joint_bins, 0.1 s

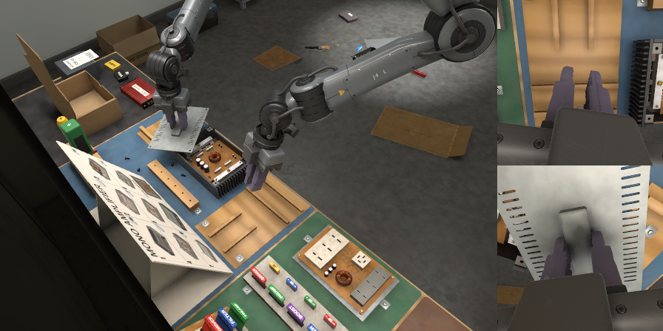R joints -21 7 -21 93 4 -71 -19, 259 -154 81, 0 0 -100, 61 -79 0, 26. L joints -23 36 -33 108 -4 -52 40, 276 209 133, 33 -7 -94, -20 -98 0, 17. Torso joints 767. Base. Camera 645 677 868, -40 -53 -75, -74 66 -7

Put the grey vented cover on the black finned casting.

135 132 112 126 125 126 122 0 128 128 128 128 128 128 128 45 128 128 128 128
